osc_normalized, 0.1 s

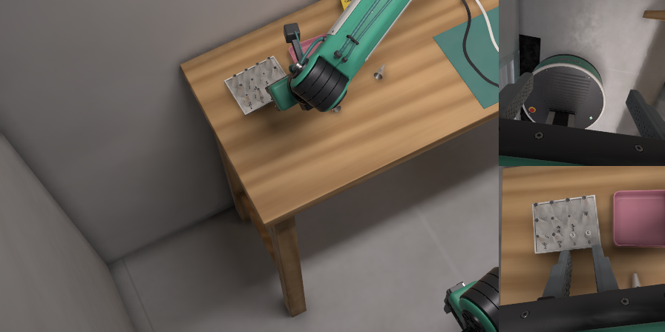R 528 -604 862, 4 -57 -82, -100 -9 1, 24. L 499 -37 929, 0 0 -100, 0 -100 0, 110. Camera 817 134 2186, -11 -42 -90, -90 43 -10

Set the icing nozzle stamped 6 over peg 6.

[-0.069, 0.025, -0.005, 0.111, 0.016, -0.012, 0.48, 0.000, 0.000, 0.000, 0.000, 0.000, 0.000, -1.00]
